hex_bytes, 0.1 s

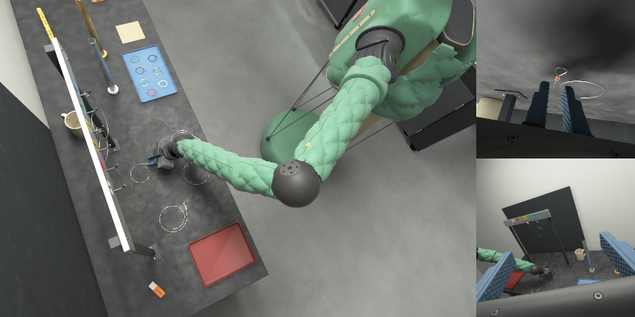R 120 471 1151, -66 7 -75, -74 12 66, 110. L -184 1167 395, -66 75 -6, 9 0 -100, 18. Camera 1198, 14 93 34, 99 -15 0

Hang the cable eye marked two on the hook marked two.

8008008008008008000008117FF83B800800800D58
